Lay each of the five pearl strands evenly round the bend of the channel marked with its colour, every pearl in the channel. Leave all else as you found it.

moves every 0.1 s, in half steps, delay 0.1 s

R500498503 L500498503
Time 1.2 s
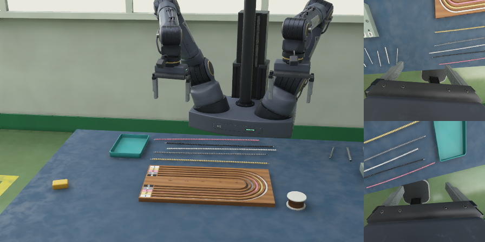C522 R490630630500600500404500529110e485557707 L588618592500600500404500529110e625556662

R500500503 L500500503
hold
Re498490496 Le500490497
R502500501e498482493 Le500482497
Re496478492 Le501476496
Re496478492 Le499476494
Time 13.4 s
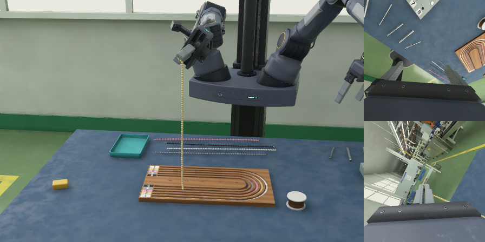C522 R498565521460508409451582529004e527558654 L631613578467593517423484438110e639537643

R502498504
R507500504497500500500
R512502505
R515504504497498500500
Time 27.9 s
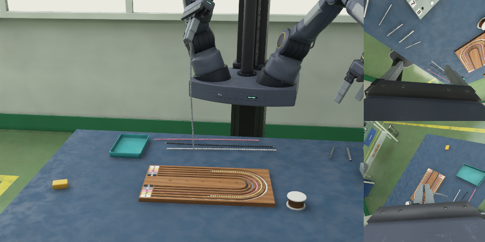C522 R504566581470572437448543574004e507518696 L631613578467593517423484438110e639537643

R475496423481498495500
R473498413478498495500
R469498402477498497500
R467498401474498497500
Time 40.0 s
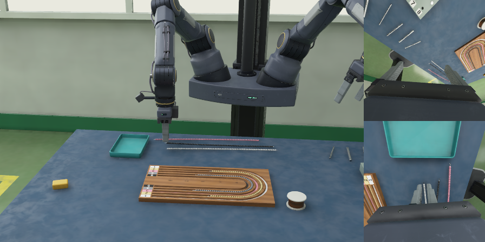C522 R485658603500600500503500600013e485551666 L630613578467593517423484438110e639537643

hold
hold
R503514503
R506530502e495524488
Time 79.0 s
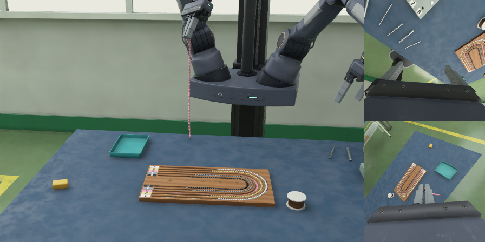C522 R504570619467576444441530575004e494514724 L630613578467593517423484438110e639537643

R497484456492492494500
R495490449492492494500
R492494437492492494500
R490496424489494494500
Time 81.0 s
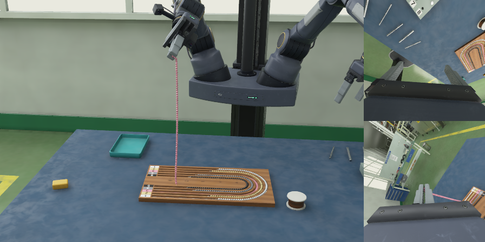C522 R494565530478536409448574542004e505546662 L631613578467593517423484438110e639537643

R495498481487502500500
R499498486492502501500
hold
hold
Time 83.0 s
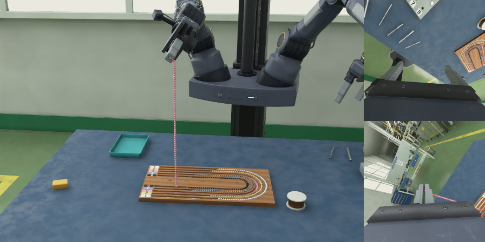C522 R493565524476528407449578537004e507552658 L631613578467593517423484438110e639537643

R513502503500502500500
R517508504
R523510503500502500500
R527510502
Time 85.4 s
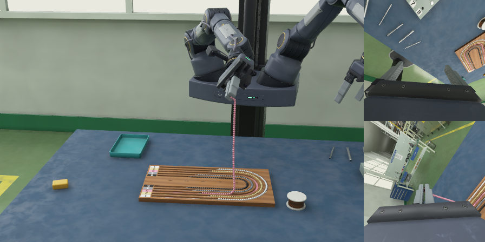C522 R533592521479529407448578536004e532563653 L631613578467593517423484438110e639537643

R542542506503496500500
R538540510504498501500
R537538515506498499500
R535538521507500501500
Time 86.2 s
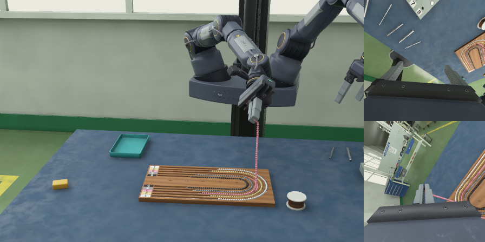C522 R549609525480538410448574542004e542568653 L631613578467593517423484438110e639537643

R517540542517510501500
R509538543519510502500
R504538545520510501500
R497540544520512501500
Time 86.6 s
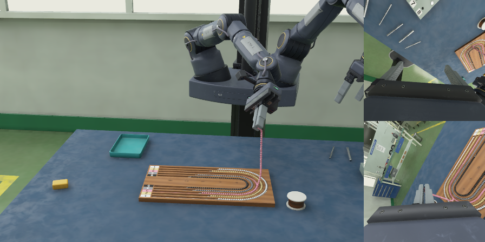C522 R553618533474548416450567554004e545567654 L631613578467593517423484438110e639537643

R492538545519512502500
R486542545520514501500
R481538542520514501500
R473540540520514501500
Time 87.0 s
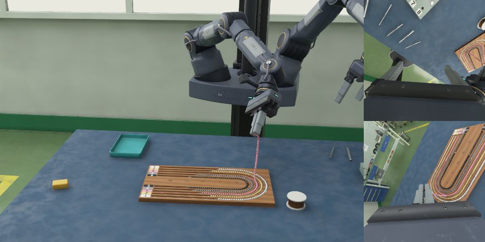C522 R552627542467559427455558568004e546566655 L631613578467593517423484438110e639537643

R468540536518514497500
R463540529517516496500e476518485
R461540525516516493500
R459542521515516489500
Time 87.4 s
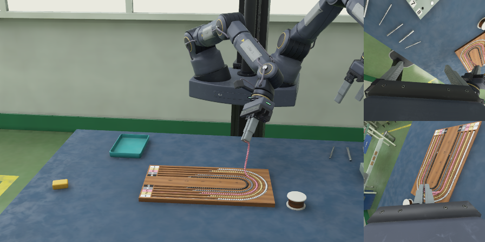C522 R546636549460569439463549579004e543568654 L631613578467593517423484438110e639537643

R456542516514516486500
R456542510510516485500
R455542504508516484500
R459542503508514481500
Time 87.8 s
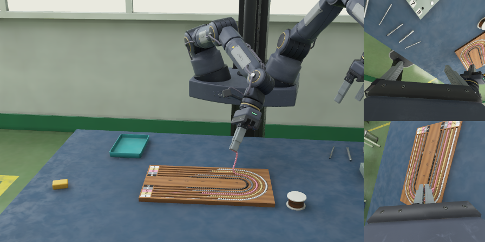C522 R537645552461578451477543587004e537572650 L631613578467593517423484438110e639537643

R456544503508514481500
R455542504507514482500
R455542507507514485500
R461536507507512485500
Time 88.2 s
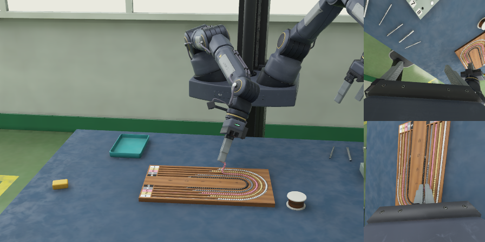C522 R528654552467585460492540591004e529579648 L631613578467593517423484438110e639537643

R465530508506510487500
R471518507505508488500
R474508507505508491500
R478498505504506495500
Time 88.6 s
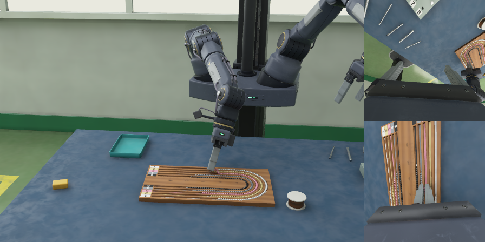C522 R521661553473590466503536593004e523584646 L631613578467593517423484438110e639537643

R483498504503504497500
hold
hold
R499498504
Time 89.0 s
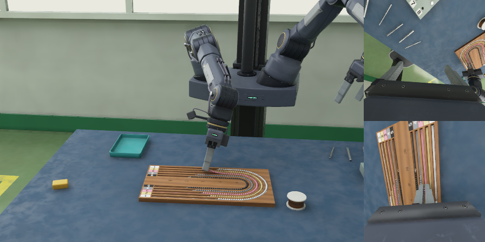C522 R518661553474592469508534594004e521586646 L631613578467593517423484438110e639537643

hold
hold
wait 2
R500496503
hold
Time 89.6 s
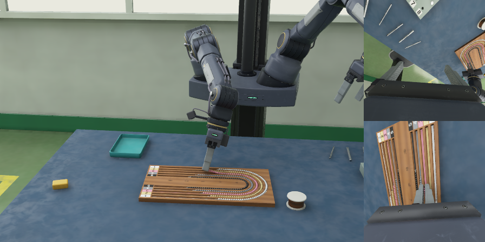C522 R518661553474592469507534594004e521586646 L631613578467593517423484438110e639537643

hold
hold
R499498504500500500510
R499498504500500500509
hold
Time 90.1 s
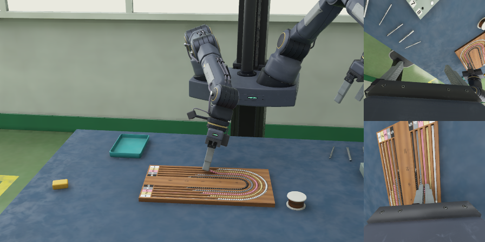C522 R518661553474592469507533594005e521586646 L631613578467593517423484438110e639537643

hold
R499496504
R501484506
R507466511503500497517
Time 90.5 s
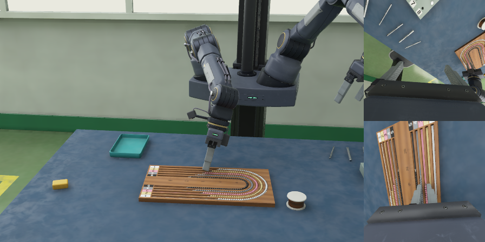C522 R518661553474592469507533594013e521586646 L631613578467593517423484438110e639537643

R521448525509498492500
R537438540517498486500
R554432554524498481500
R563436565528498479500
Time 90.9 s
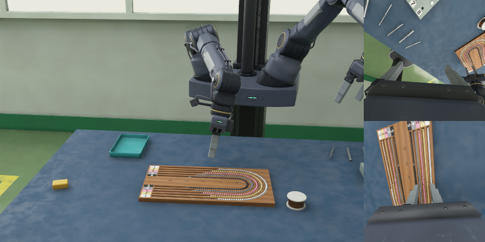C522 R524650558481595477509525596030e521577647 L631613578467593517423484438110e639537643

R568442569528498479500
R562450564526498480500
R545462550521498484500
R529472534516498487500
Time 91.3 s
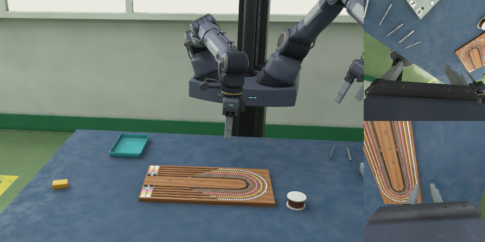C522 R537639571495600495509505599030e521569649 L631613578467593517423484438110e639537643

R513484519
hold
hold
hold
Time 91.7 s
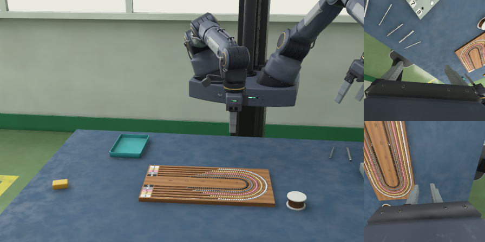C522 R540636574500600500509500600030e521568650 L631613578467593517423484438110e639537643

hold
hold
hold
hold
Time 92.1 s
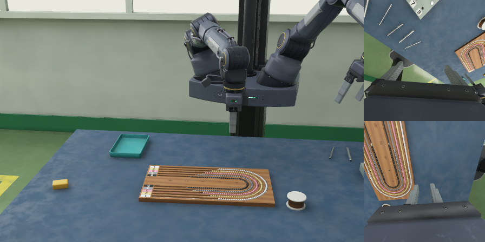C522 R540636574500600500509500600030e521568650 L631613578467593517423484438110e639537643

hold
hold
hold
hold
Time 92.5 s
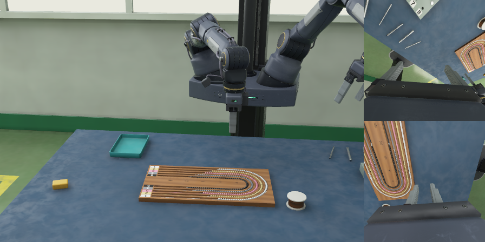C522 R540636574500600500509500600030e521568650 L631613578467593517423484438110e639537643

done
